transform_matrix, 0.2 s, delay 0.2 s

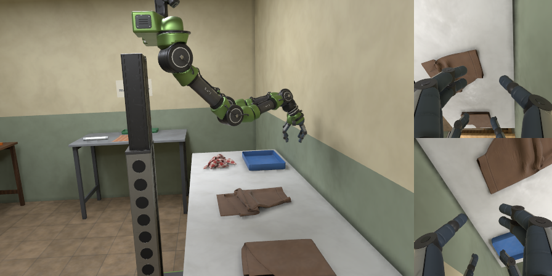R 709 29 334, -2 14 -99, -92 37 7, 52, tips 0 -35 146, 12 34 147, -12 33 147. L 753 150 333, -11 -9 -99, 92 -37 -7, 53, tips 0 36 146, 12 -34 147, -12 -34 147. Base. Camera 79 -1533 709, 10 97 -21, 99 -11 -4
right matrix: -0.380 -0.925 -0.023 0.709 -0.917 0.374 0.138 0.029 -0.119 0.073 -0.990 0.334; gripper: 0.052; thumb: 0.000 -0.035 0.146; index: 0.012 0.034 0.147; middle: -0.012 0.033 0.147
left matrix: 0.363 0.925 -0.115 0.753 0.923 -0.374 -0.092 0.150 -0.128 -0.072 -0.989 0.333; gripper: 0.053; thumb: 0.000 0.036 0.146; index: 0.012 -0.034 0.147; middle: -0.012 -0.034 0.147
base: 0.000 0.000 0.000

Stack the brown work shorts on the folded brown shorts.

right matrix: -0.380 -0.925 -0.022 0.706 -0.917 0.374 0.143 0.023 -0.124 0.074 -0.990 0.335; middle: -0.012 0.034 0.147
left matrix: 0.364 0.924 -0.113 0.751 0.923 -0.374 -0.087 0.143 -0.122 -0.072 -0.990 0.335
base: -0.014 -0.099 0.111
